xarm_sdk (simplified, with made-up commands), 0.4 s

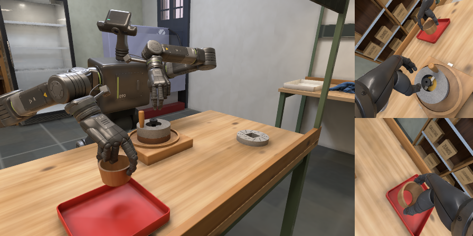R 599 -356 104, -2 0 -100, 91 42 -2, 77, tips 15 0 126, 24 91 126, 6 92 125, -10 43 56, -22 42 51. L 417 -80 181, 0 0 -100, -91 42 0, 40, tips 15 -19 124, 24 -74 125, 6 -75 126, -10 -40 66, -21 -39 59. Base. Camera 1059 -586 394, -68 66 -31, 70 72 1
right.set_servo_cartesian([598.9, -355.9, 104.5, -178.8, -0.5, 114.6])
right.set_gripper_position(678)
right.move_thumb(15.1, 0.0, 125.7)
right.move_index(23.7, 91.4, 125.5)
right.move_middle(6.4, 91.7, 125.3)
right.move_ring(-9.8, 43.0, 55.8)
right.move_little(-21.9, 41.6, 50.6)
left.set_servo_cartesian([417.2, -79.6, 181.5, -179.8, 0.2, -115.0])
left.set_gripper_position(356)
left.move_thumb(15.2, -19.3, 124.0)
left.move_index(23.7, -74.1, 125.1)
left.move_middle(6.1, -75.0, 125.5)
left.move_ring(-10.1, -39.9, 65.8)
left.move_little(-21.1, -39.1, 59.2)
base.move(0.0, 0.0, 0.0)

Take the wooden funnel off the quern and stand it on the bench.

right.set_servo_cartesian([598.7, -356.3, 106.7, -179.9, -0.3, 114.8])
right.set_gripper_position(541)
right.move_thumb(16.8, 26.9, 126.7)
right.move_index(22.1, 73.8, 125.5)
right.move_middle(6.3, 75.7, 123.2)
right.move_ring(-10.0, 42.5, 55.8)
right.move_little(-21.2, 40.8, 51.0)
left.set_servo_cartesian([417.6, -79.4, 180.9, -179.8, 0.2, -115.0])
left.move_thumb(15.3, -19.1, 124.0)
left.move_index(23.7, -74.3, 125.1)
left.move_middle(6.0, -74.4, 124.8)
left.move_ring(-10.2, -39.7, 65.9)
left.move_little(-20.7, -39.1, 59.3)
base.move(0.1, 0.3, 0.0)
